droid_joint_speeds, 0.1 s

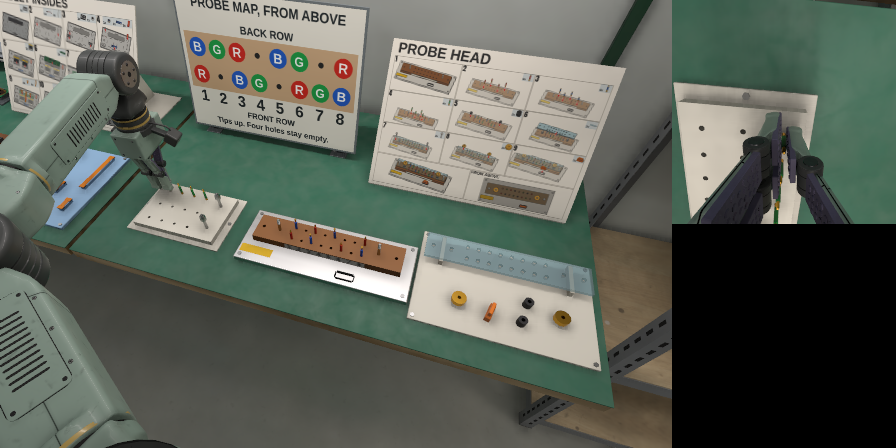R joints -69 97 91 59 83 93 95, 734 416 47, 0 0 -100, 100 9 0, 4. Torso joints 585. Base. Camera 280 -122 621, 60 20 -77, 30 -95 -1

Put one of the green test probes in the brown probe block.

[0.02, 0.12, -0.07, -0.05, -0.07, 0.12, 0.02, 1.00, 0.000, 0.000, 0.000, 0.00]
